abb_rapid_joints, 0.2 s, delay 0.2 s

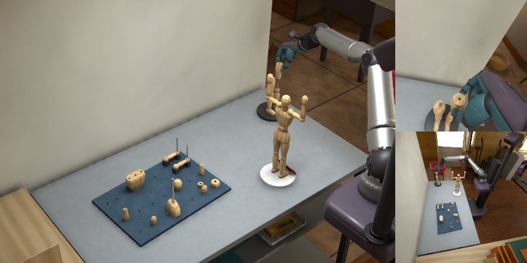R joints 40 61 33 45 -1 44 -8, 759 -237 221, 9 36 -93, 97 -25 0, 14, tips 15 26 124, 15 65 125, 7 45 63, -10 43 56, -22 42 51. Torso joints 605. Base. Camera -703 1328 1517, 62 -49 -61, -62 -79 0
MoveAbsJ [39.9,60.7,32.6,45.4,-1.4,44.4,-8.4], vmax, fine, tool0;
g_MoveTo 14.2;
Set_thumb [15.2,26.2,124.1];
Set_index [15.4,65.2,125.1];
Set_middle [6.6,45.5,62.6];
Set_ring [-9.9,42.8,56.0];
Set_little [-21.7,41.8,50.6];
Set_torso [605.2];
Set_base [0.0,0.0,0.0];

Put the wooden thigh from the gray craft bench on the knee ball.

MoveAbsJ [41.3,64.6,34.3,48.7,-2.8,38.2,-10.1], vmax, fine, tool0;
g_MoveTo 0.0;
Set_thumb [16.2,39.3,121.1];
Set_index [17.2,52.1,121.5];
Set_middle [6.6,45.1,63.0];
Set_ring [-10.0,43.0,55.9];
Set_little [-21.2,41.4,51.0];
Set_torso [606.1];
Set_base [0.2,0.0,0.0];
